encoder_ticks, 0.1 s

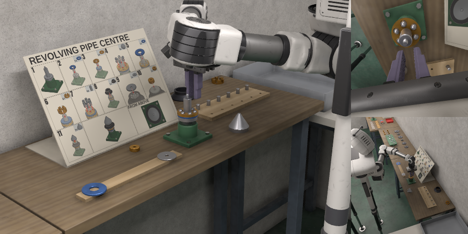R joints -73 101 86 126 79 86 37, 624 59 988, 1 0 -100, 100 0 1, 18. Torso joints 676. Base. Camera -402 1193 1524, 65 -67 -37, -72 -69 -2
1222,3196,3031,3479,2949,3030,2469,18,676,0,0,2048

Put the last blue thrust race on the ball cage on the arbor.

1221,3211,3003,3471,2920,3046,2474,18,676,0,0,2048
